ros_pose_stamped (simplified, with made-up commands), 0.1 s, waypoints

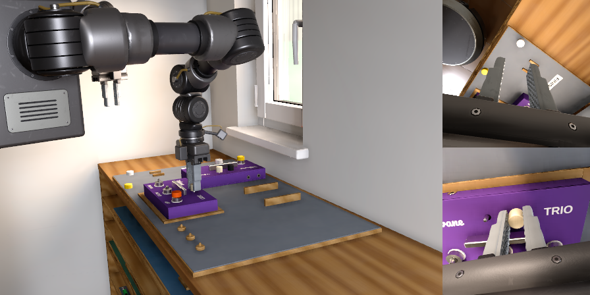R 460 -77 66, 0 0 -100, -13 -99 0, 18. L 450 375 263, 0 0 -100, 99 14 0, 30. Base. Camera -218 -1070 420, 60 77 -21, 78 -62 -4
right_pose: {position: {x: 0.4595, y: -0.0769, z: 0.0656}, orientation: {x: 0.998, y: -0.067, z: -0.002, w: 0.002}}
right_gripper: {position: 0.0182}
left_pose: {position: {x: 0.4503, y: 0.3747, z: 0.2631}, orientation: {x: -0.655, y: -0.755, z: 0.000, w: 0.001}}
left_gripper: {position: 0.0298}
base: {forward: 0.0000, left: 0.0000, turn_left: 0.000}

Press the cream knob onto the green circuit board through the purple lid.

right_pose: {position: {x: 0.4596, y: -0.0769, z: 0.0656}, orientation: {x: 0.998, y: -0.071, z: -0.002, w: 0.000}}
right_gripper: {position: 0.0282}
left_pose: {position: {x: 0.4502, y: 0.3747, z: 0.2629}, orientation: {x: -0.651, y: -0.759, z: 0.001, w: 0.002}}
base: {forward: -0.0001, left: 0.0000, turn_left: -0.002}
